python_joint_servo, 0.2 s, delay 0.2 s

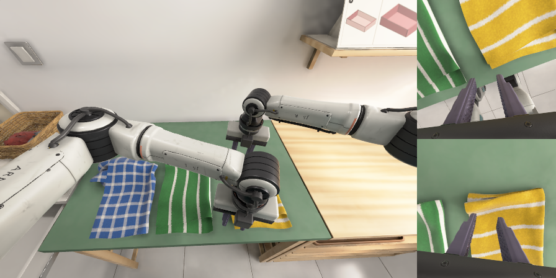R joints 84 28 -94 86 -97 79 70, 521 -120 861, 6 3 -100, -21 -98 -4, 40. L joints 82 -2 -97 104 -99 88 95, 289 -72 862, 1 4 -100, -21 -98 -4, 40. Torso joints 367. Base. Head 0 45. Camera 151 0 1338, 71 0 -71, 0 -100 0
right.servo_j([1.461, 0.490, -1.638, 1.494, -1.693, 1.387, 1.226])
right.gripper.move(0.040)
left.servo_j([1.429, -0.039, -1.688, 1.816, -1.736, 1.539, 1.659])
left.gripper.move(0.040)
torso.move(0.367)
base.move(0.000, 0.000, 0.000)
head.move(0.002, 0.787)

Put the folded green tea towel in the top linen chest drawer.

right.servo_j([1.460, 0.493, -1.638, 1.498, -1.695, 1.385, 1.227])
left.servo_j([1.429, -0.041, -1.688, 1.815, -1.735, 1.540, 1.660])
base.move(0.000, 0.000, 0.158)
head.move(0.001, 0.786)
